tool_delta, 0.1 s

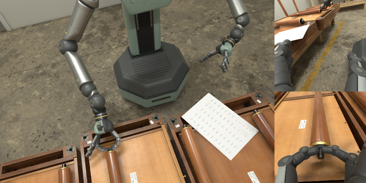R -227 968 376, 22 51 -83, -97 2 -24, 3, tips 0 -12 129, 23 102 129, 0 9 131, -23 100 131. L 331 965 866, -68 27 -68, -62 29 73, 126, tips 0 76 145, 23 -74 147, 0 -74 147, -23 -74 147. Camera 1103, -8 81 59, 99 10 0

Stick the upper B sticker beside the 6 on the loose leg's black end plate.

R501500503500500500501t500500500i500501500m500500500r500502498 L500500500500500500500
